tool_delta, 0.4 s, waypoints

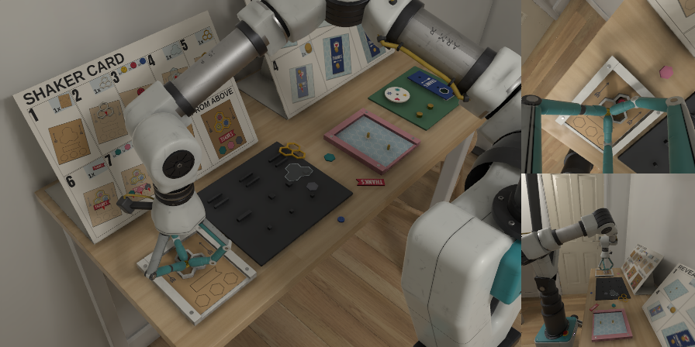R -129 800 559, 0 100 0, 55 0 83, 7, tips 0 -10 166, 9 5 167, -9 5 167. Camera 808, 0 71 71, 100 0 0

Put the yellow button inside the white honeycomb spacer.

R500499514500500500493t500505497i493497496m507496496
